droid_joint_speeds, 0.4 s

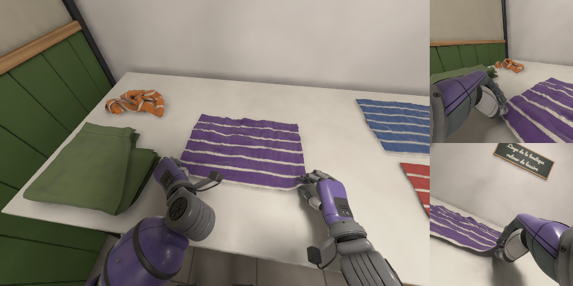R joints -18 19 8 134 -20 -14 52, 372 -257 829, 66 10 -75, 75 -18 63, 9, tips 15 35 124, 21 59 125, 4 59 125, -12 59 121. L joints 28 17 -48 128 -49 -97 101, 425 105 834, 57 -8 -82, -50 -82 -27, 8, tips 15 -36 124, 21 -58 125, 4 -58 125, -13 -59 121. Torso joints 407. Base. Head 0 52. Camera 170 0 1280, 62 0 -79, 0 -100 0

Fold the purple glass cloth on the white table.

[-0.10, 0.33, 0.08, 0.12, 0.25, -0.28, 0.09, 0.76, -0.005, -0.002, -0.004, 0.000, 0.010, -0.001, 0.001, 0.013, -0.001, 0.000, 0.014, 0.000, 0.00, 0.08, 0.06, 0.08, 0.14, -0.01, -0.15, 0.76, -0.001, 0.006, -0.001, 0.000, -0.012, 0.000, 0.000, -0.010, 0.000, 0.000, -0.013, 0.000, 0.000, 0.000, 0.000, 0.000, 0.00, 0.00]
